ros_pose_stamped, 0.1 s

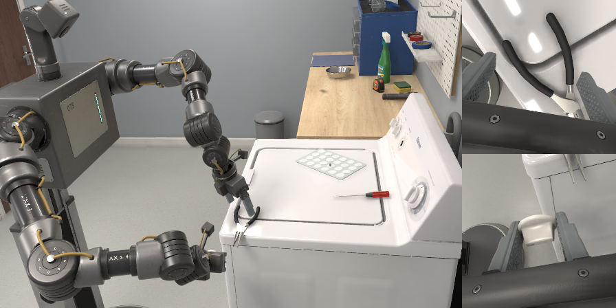R 536 -195 1, 0 82 -57, 100 0 0, 39. L 577 4 45, 21 19 -96, 73 -68 3, 97. Camera 855 -1113 775, -23 87 -43, 97 21 -9
right_pose: {position: {x: 0.5363, y: -0.1948, z: 0.0010}, orientation: {x: -0.626, y: -0.628, z: -0.326, w: 0.328}}
right_gripper: {position: 0.0394}
left_pose: {position: {x: 0.5770, y: 0.0044, z: 0.0455}, orientation: {x: -0.906, y: -0.399, z: -0.134, w: 0.044}}
left_gripper: {position: 0.0966}

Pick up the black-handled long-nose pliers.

right_pose: {position: {x: 0.5364, y: -0.1949, z: 0.0015}, orientation: {x: -0.626, y: -0.628, z: -0.326, w: 0.328}}
right_gripper: {position: 0.0294}
left_pose: {position: {x: 0.5813, y: 0.0078, z: 0.0462}, orientation: {x: -0.955, y: -0.255, z: -0.150, w: 0.031}}
